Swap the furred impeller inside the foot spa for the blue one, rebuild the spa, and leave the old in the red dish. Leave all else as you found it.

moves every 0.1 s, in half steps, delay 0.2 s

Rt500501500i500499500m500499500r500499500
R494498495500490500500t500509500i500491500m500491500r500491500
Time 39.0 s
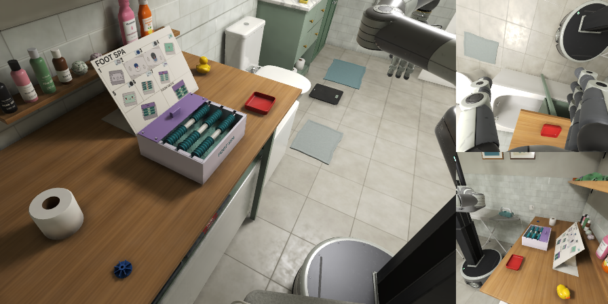C544 R680625523500600500472500404152t500408676i530590678m500590678r470590678e610569454

R484498488500476500500t500512500i500488500m500488500r500488500
R471496482502460501500t500511499i500489499m500489499r500489499
R462494475500444503500t500508499i500490499m500490499r500490499
R457492471499436502500t500507500i500489500m500489500r500489500
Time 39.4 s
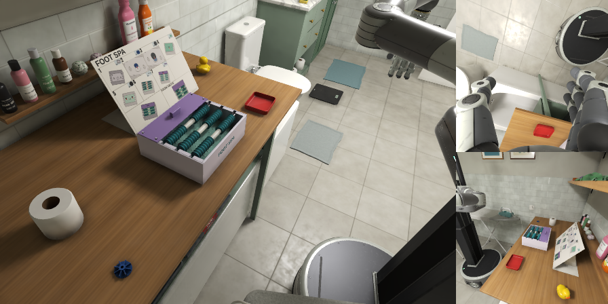C544 R677625521500600500485500401140t500417677i530580679m500580679r470580679e609568453

R455492470499436502500t500507500i500488500m500488500r500488500e465464470
R455494470499436502500t500507500i500488500m500488500r500488500
R455496470497434500500t500507500i500488500m500488500r500488500
R455494470497434500500t500508499i500488500m500488500r500488500
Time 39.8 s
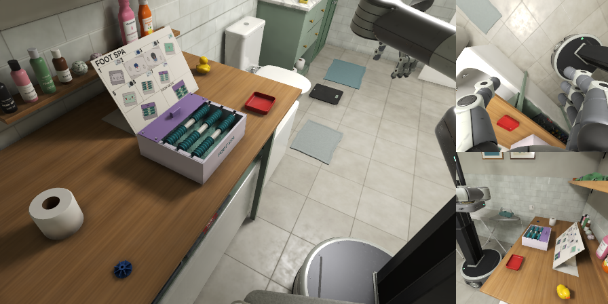C544 R668624515498600500533501406119t500425676i530567678m500567678r470567678e600559446

R455494470496436502500t500508499i500488500m500488500r500488500
R456492473496436502500t500509499i500488500m500488500r500488500
R457492471497436500500t500510500i500488500m500488500r500488500e478458462
R455494470497436500500t500511500i500488500m500488500r500488500e478466462
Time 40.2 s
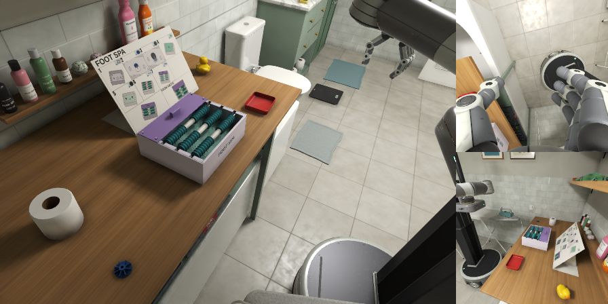C544 R658623508498600497576500434096t500434676i530553678m500553678r470553678e594549438

R455494470497436500500t500511500i500488500m500488500r500488500
R454496471497434500500t500511500i500488500m500488500r500488500
R457494471497434500500t500512500i500488500m500488500r500488500
R455494470497436500500t500512500i500488500m500488500r500488500
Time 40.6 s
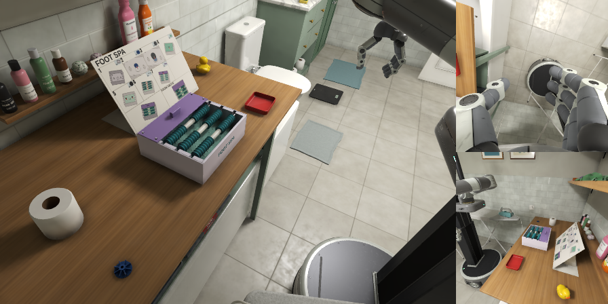C544 R648621502499600495598500480071t500445676i530539678m500539678r470539678e589540429

R454494471497436500500t500512500i500489500m500489500r500489500e487466456
R454496471497436500500t500512500i500495500m500495500r500495500
R455496470497436498500t500512500i500496500m500496500r500496500
R455494470497436498500t500512500
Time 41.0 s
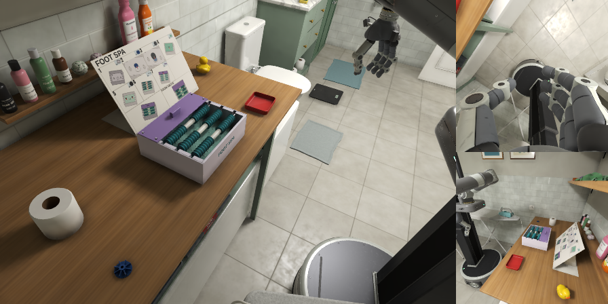C544 R636620495502600494593500536043t500459676i530525678m500525678r470525678e585529416

R455494470498434499500t500512500
R455494470498434499500t500504499i500497499m500497499r500497499e497466450
R455496470497436498500t500514495i500491497m500491497r500491497e498470452
R455496470497436498500t500503499i500498499m500498499r500498499e503466452
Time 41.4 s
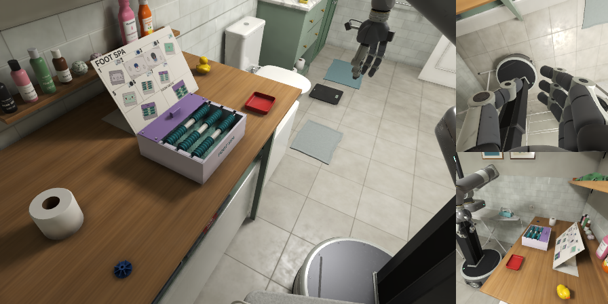C544 R627619488507600495563500578029t500471676i530523678m500523678r470523678e584520405

R455494470498436499500t500512497i500495499m500495499r500495499e507464450
R455496470498436499500t500498503i500505502m500505502r500505502e509464450
R455496470500434497500t500497502e513466452
R455496470500434497500e514464453
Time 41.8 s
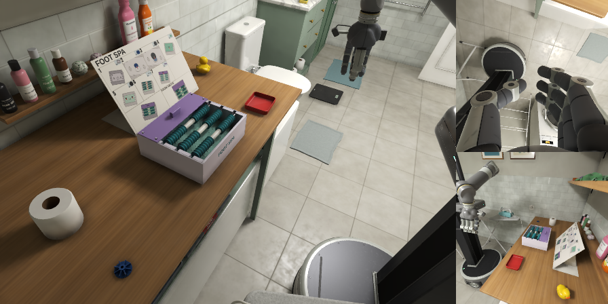C544 R618618482510600498524500597017t500479673i530519676m500519676r470519676e585514397

R456496468500436497500e517464456
R457496471501436498500e521466458
R457496471501436498500e525466462
R455496470501436498500e528464466
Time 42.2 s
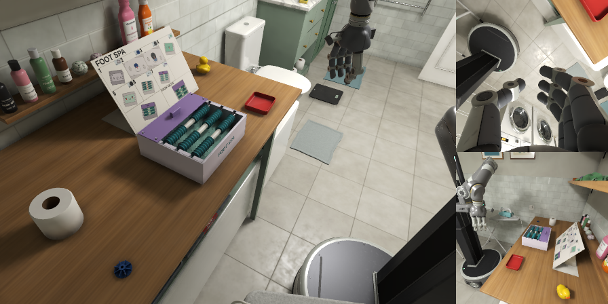C544 R608617475512599503473500596025t500475675i530523678m500523678r470523678e588506386

R456496468501434498500e531464468
R458496469501434498500e533466475
R456498468501436498500e535468479
R458498469501436498500e536468484
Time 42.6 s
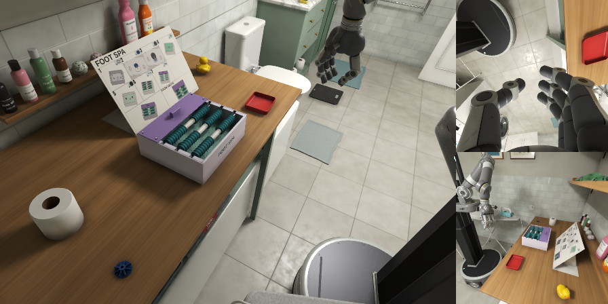C544 R598617469509599510429500570025t500474676i530523678m500523678r470523678e594498378

R457496471501436498500e537468490
R457496471500434500500e539470494
R457498471502434501500
R458500469502436501500
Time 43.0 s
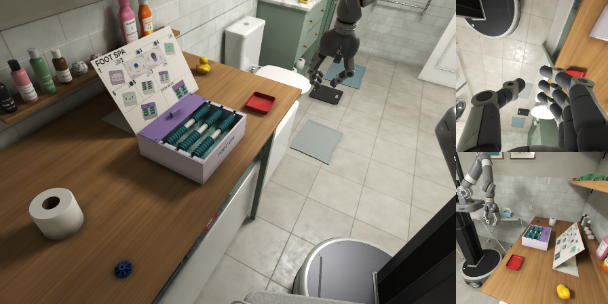C544 R587616461503599515402500520025t500474676i530523678m500523678r470523678e605489374

R458498469502436501500
R457498471502436501500
R457500471502436501500
R457500471502434501500
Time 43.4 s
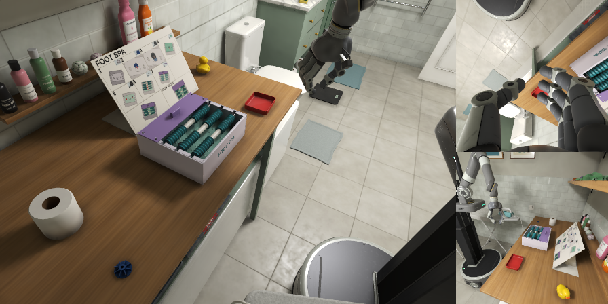C544 R578616455496599516403500476025t500474676i530523678m500523678r470523678e611485375

R457500471502434501500e520490517
R458500472500436503500e514492518
R457502471500436503500
R457504471500434503500
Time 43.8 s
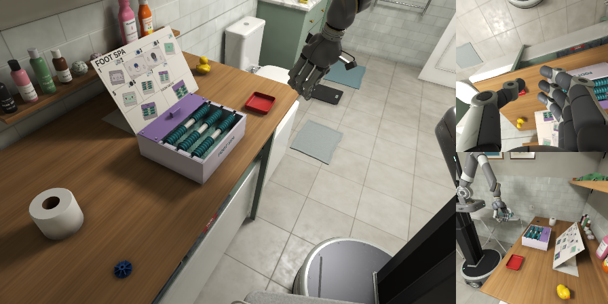C544 R567616448487598513431500427025t500474676i530523678m500523678r470523678e618481379

R458506472500434503500
R457508474500438503500
R460510476499442502500
R468514479499452502500
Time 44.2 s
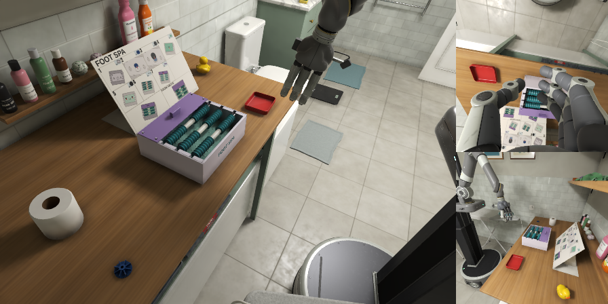C544 R557617442481598506475501403025t500474676i530523678m500523678r470523678e619481385

R478518486499466504500
R489514492500480503500
R497506498
hold
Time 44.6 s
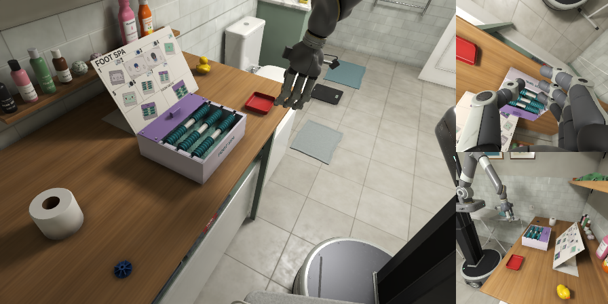C544 R552620438479598500502500400025t500474676i530523678m500523678r470523678e617483389

hold
R496506499498516499500
R488510499498536496500
R481516499499550494500
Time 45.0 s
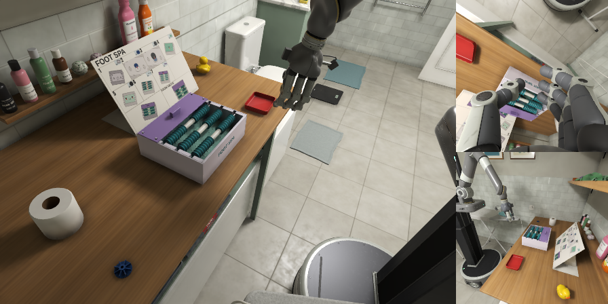C544 R551621438480598500498500400025t500474676i530523678m500523678r470523678e616484389

R480520497499560494500
R478520499498566493500
R479520502496568495500e446536456
R477522501496568495500
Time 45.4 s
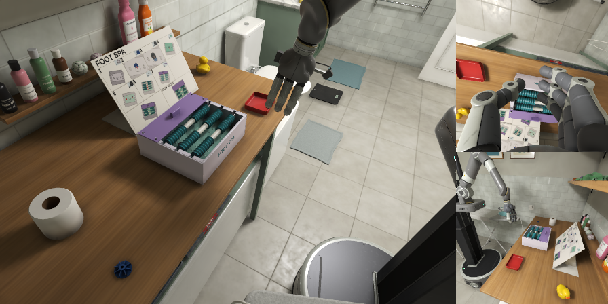C544 R547625438486599506455499411025t500474676i530523678m500523678r470523678e606489382

R478522499496568495500
R479522502496568495500
R479522502495568496500
R477522501494566498500
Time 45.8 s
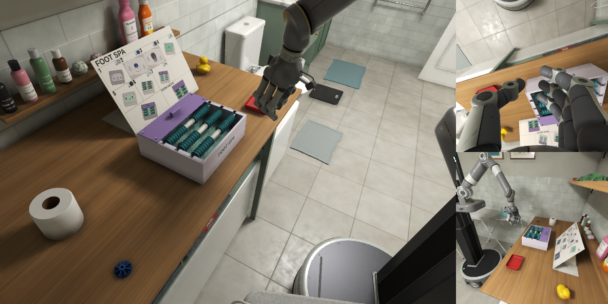C544 R543629438493599508420499440025t500474676i530523678m500523678r470523678e597495375

R479522502493566500500e458548479
R479522502494568501500
R479522502494568501500
R479522502493566502500
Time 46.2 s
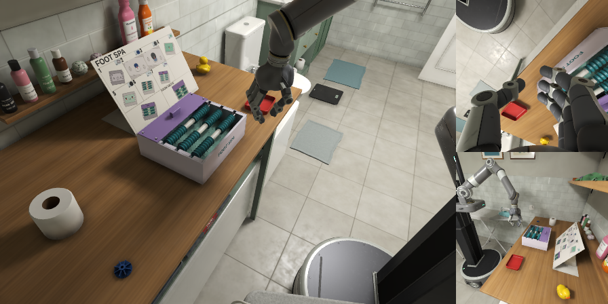C544 R538635439499600505400499496025t500474676i530523678m500523678r470523678e585509369

R480522503493562502500
R486520502496548502500
R490516500498534503500
R496508499499518502500
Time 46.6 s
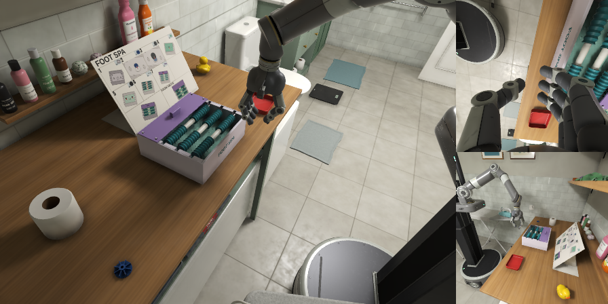C544 R533640439499600501409499540025t500474676i530523678m500523678r470523678e579517368

Re496508495
hold
hold
R500500500499546502500
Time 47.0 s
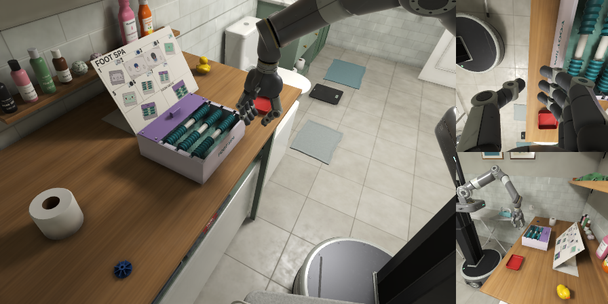C544 R533641439499600501412498548025t500474676i530523678m500523678r470523678e578519367

R500500500499584502500
R500500497500558500500
R500500500500518500500
hold
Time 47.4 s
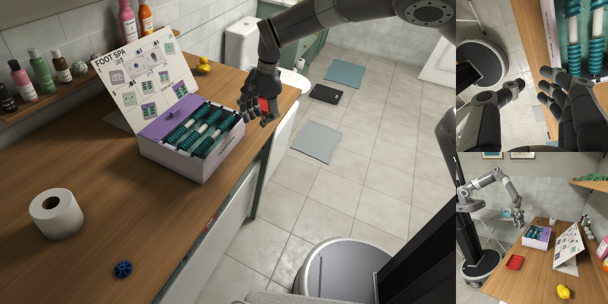C544 R533641439499600501437498578025t500474676i530523678m500523678r470523678e577523363

hold
R498500499500500500500 B500500499
B500500492
B500500479
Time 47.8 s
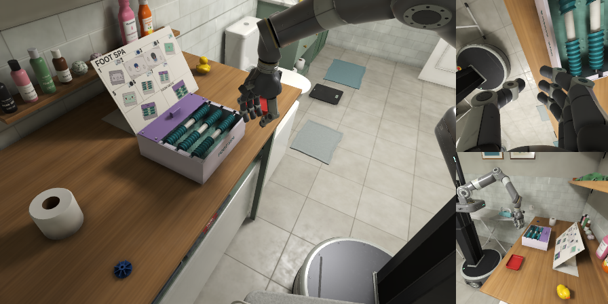C544 R533641439498600501439498579025t500474676i530523678m500523678r470523678e577523364

R502500504 B500500464
B500500452
R503500502 B500500442
B500500434
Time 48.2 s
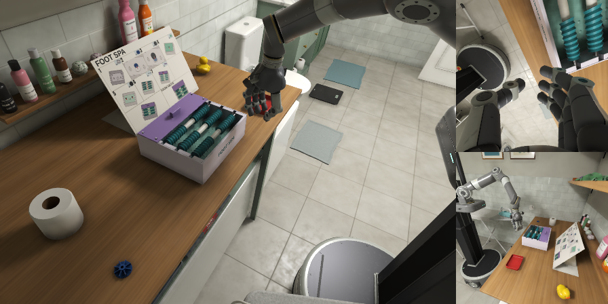C544 R541641453499600501447498585025t500474676i530523678m500523678r470523678e577523374

B500500430
R500500503 B500500429
B500500432
B500500438
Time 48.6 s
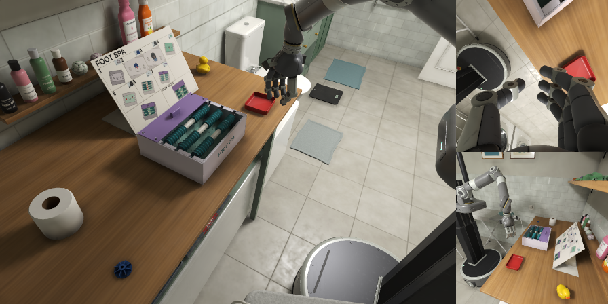C544 R559641477499600501463498593025t500474676i530523678m500523678r470523678e579523389

B500500448
B500500460
R498498496 B500500473
B500500488
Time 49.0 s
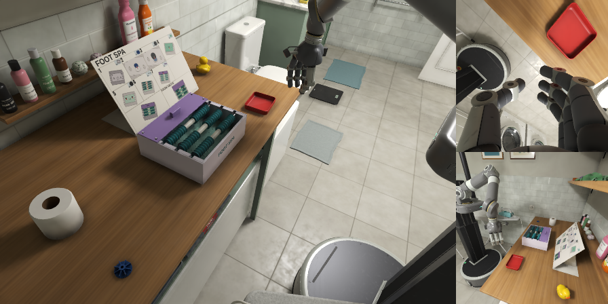C544 R580641496499600501480498598025t500474676i530523678m500523678r470523678e585523408

R497500498 B505500503
B514500517
B525501529
R494502501e494506495 B536501541
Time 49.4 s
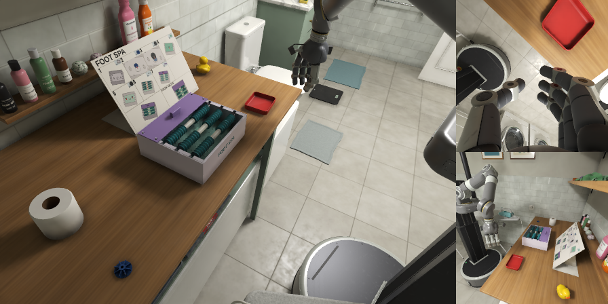C544 R580641499498600502482498598025t500474676i530523678m500523678r470523678e584523412

B546502551
B553503560
R498502499 B559504566
R498500499 B563504569
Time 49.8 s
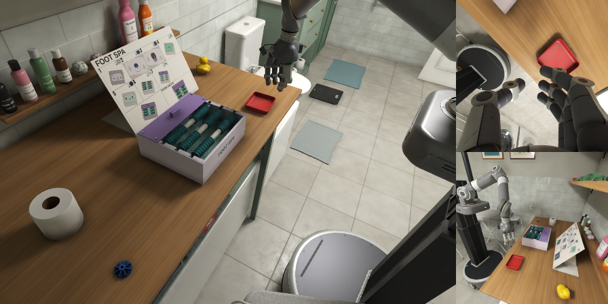C544 R551641496498600501469498595025t500474676i530523678m500523678r470523678e569523411

B564504570
B563504570
R501500498 B560504567
B555503561
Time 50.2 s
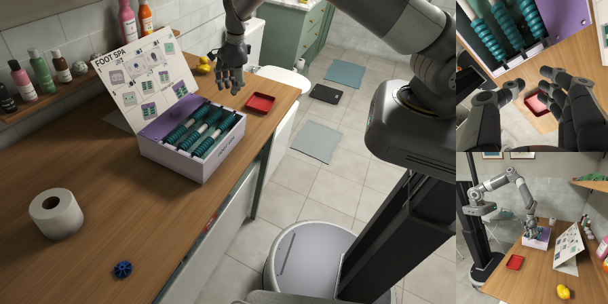C544 R499641481499600501447498585025t500474676i530523678m500523678r470523678e535523401

B548503552
R503498502 B539502543
B529501531
B517501519
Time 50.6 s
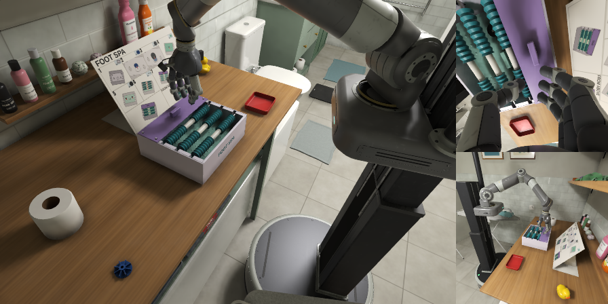C544 R468641465499600501434499575025t500474676i530523678m500523678r470523678e518524393

R505498504 B506501508
hold
hold
hold
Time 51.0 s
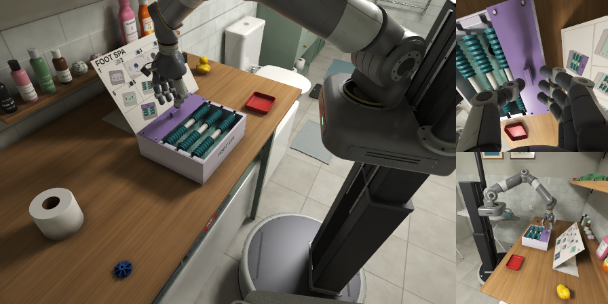C544 R460641460499600501431498572025t500474676i530523678m500523678r470523678e510523388

R498500499500498500500 B500500500
R503498500500488500500
R506496502500478500500
R504496501500476500500
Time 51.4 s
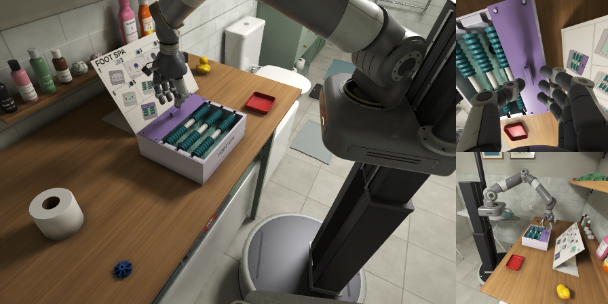C544 R460641460498600501430498571025t500474676i530523678m500523678r470523678e510523388

R504498498500476500500
R504500498501480498500
R504500498501484498500
R503504500500484500500
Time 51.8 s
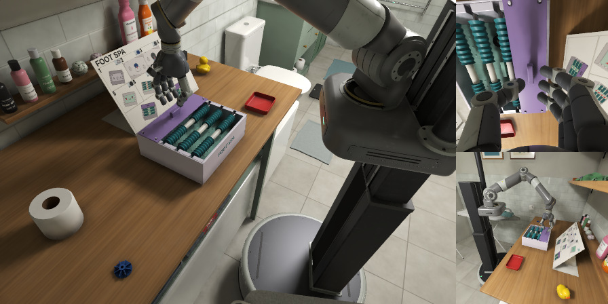C544 R461640460499600501417498556025t500474676i530523678m500523678r470523678e512520391

R504506501500486500500
hold
R500502500
hold
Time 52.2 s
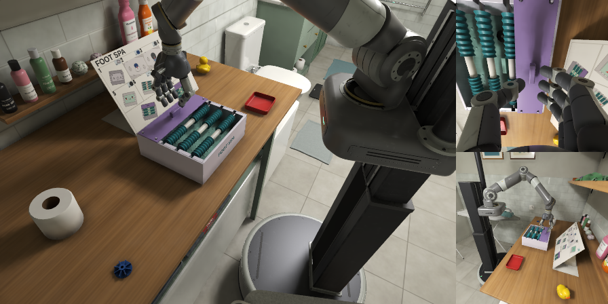C544 R462641460499600501412498548025t500474676i530523678m500523678r470523678e512519392

hold
R496500495
R491500489500502500500
hold
hold
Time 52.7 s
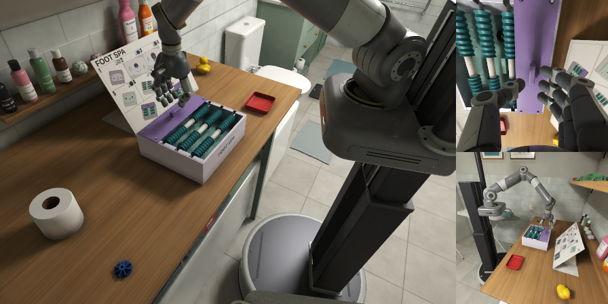C544 R461641459499600501412498548025t500474676i530523678m500523678r470523678e512519392

hold
hold
R500522500
R500542500e486526502
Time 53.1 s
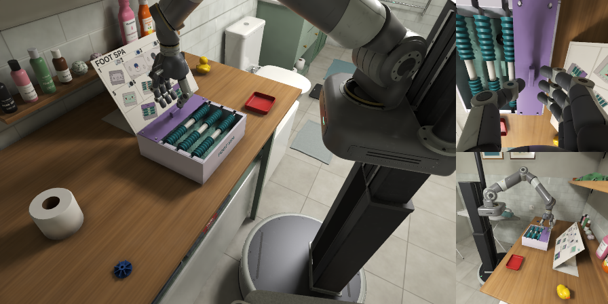C544 R461641458499600501413498549025t500474676i530523678m500523678r470523678e512519391

R500542500e486526499
R500530500e490518503
R502514501e496508502
R502504501
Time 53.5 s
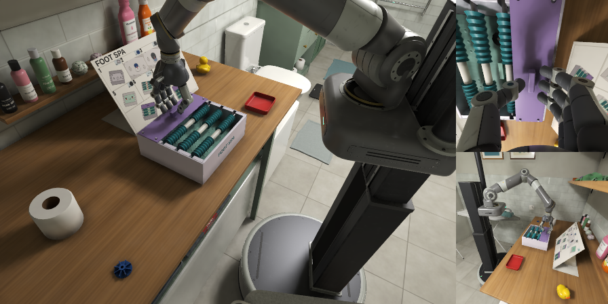C544 R461649458499600501413499549025t500474676i530523678m500523678r470523678e509525392

hold
hold
Rt500504500i500495500m500495500r500495500
hold
Rt500504500i500495500m500495500r500495500
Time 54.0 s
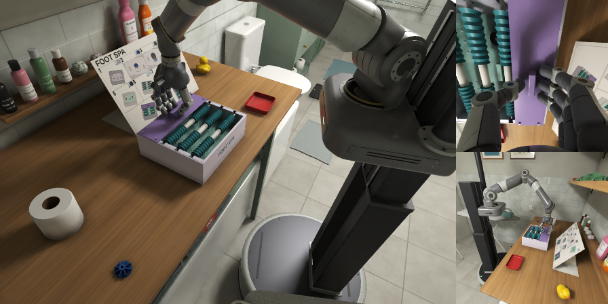C544 R461650458499600501413498549025t500474676i530523678m500523678r470523678e509525392

Rt500504500i500495500m500495500r500495500
Rt500504500i500495500m500495500r500495500
Rt500504501i500495500m500495500r500495500
Rt500504501i500494500m500499500r500494500
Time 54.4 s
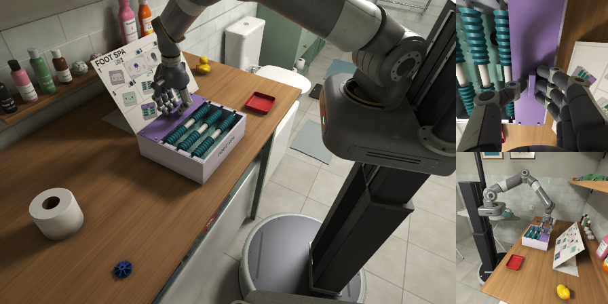C544 R461650458499600501413498549015t500479675i530517678m500517678r470517678e509525392

Rt500499500i500494500r500494500
Rt500502499i500499499m500498499r500499499
Rt500508497i500497498m500494498r500497498
Rt500516494i500495497m500491497r500494497
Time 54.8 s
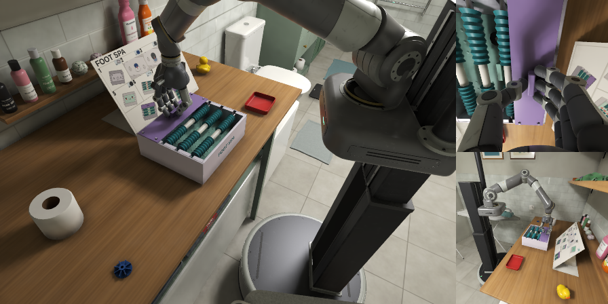C544 R461650458499600501413498549013t500480677i530513679m500516679r470513679e509525392

Rt500519492i500492496m500490496r500491496
hold
Ri500491496m500490496
R500500500i500492497
hold
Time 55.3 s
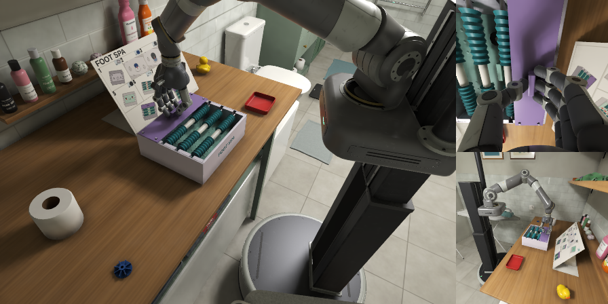C544 R461650458499600501413498549009t500482676i530512678m500514678r470513678e509525392

hold
R500480500
R500460503
R509450519
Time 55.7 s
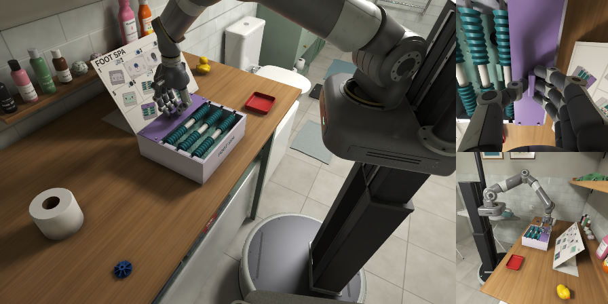C544 R461650458499600501413498549009t500482676i530512678m500514678r470513678e510524391

R521450543
R536456576e508476543
R549466600e504482560
R555478612e502488576
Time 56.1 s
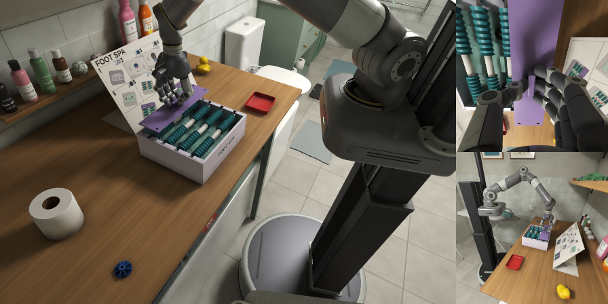C544 R463641463499600501413498549009t500483676i530512678m500514678r470513678e512519394

R557488616e501498580
R557496616e502506583
R557504616e502512586
R557512616e502520588
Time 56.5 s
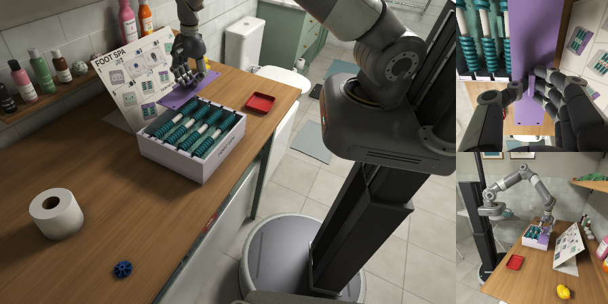C544 R474635486499600501413498549009t500483676i530512678m500514678r470513678e513516409

R555520614e503528591
R553532610e506536591
R551546607e508546590
R547564596e508558587
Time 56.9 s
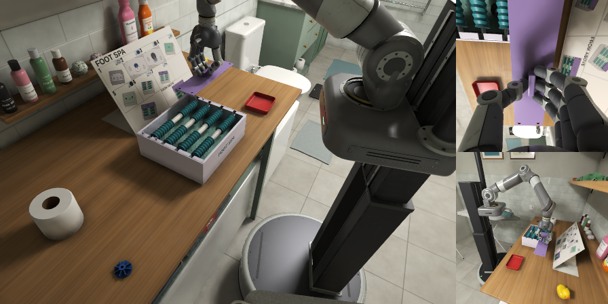C544 R488639515499600500413499549009t500483676i530512678m500514678r470513678e514523435

R538580580e506566576
R525592550502500504500e502566556
R512596524
R502584507
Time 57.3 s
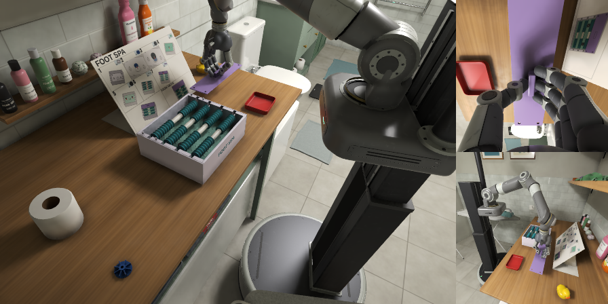C544 R498655535499600500413499549009t500483676i530512678m500514678r470513678e515538452

R498564499
R497534498
R498508499
hold
